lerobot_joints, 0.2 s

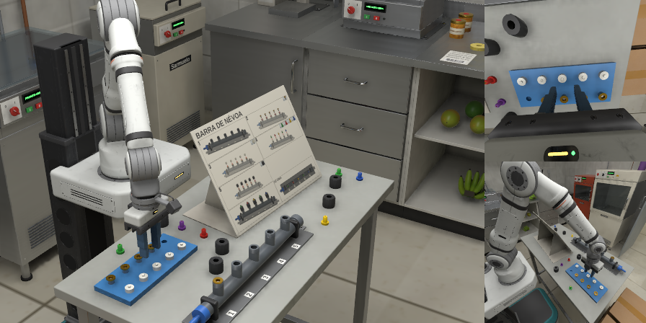R joints 42 25 114 0 41 -43, 412 -318 74, 0 0 -100, 1 -100 0, 34. Torso joints 495. Camera 1303 -1326 987, -47 75 -46, 85 53 -1
{"j1.pos": 42.1, "j2.pos": 25.0, "j3.pos": 114.0, "j4.pos": 0.2, "j5.pos": 40.9, "j6.pos": -42.7, "grip.pos": 31, "t1.pos": 494.9}

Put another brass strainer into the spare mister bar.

{"j1.pos": 44.8, "j2.pos": 23.0, "j3.pos": 120.2, "j4.pos": -0.1, "j5.pos": 37.0, "j6.pos": -45.1, "grip.pos": 31, "t1.pos": 494.9}
